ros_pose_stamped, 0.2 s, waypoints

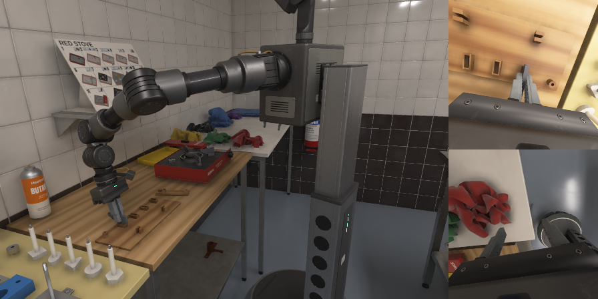R 403 -381 133, 16 -7 -98, -93 -34 -13, 76. L 344 666 40, -20 -7 -98, -33 94 0, 7. Camera -444 1059 513, 62 -73 -30, -77 -64 -2
right_pose: {position: {x: 0.4032, y: -0.3812, z: 0.1327}, orientation: {x: -0.814, y: 0.575, z: -0.085, w: 0.020}}
right_gripper: {position: 0.0759}
left_pose: {position: {x: 0.3435, y: 0.6662, z: 0.0398}, orientation: {x: 0.166, y: -0.981, z: 0.019, w: 0.103}}
left_gripper: {position: 0.0072}

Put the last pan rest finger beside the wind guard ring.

right_pose: {position: {x: 0.4032, y: -0.3813, z: 0.1327}, orientation: {x: -0.813, y: 0.576, z: -0.078, w: 0.022}}
left_pose: {position: {x: 0.3815, y: 0.5930, z: 0.0802}, orientation: {x: -0.032, y: -0.997, z: 0.011, w: 0.070}}
left_gripper: {position: 0.0002}
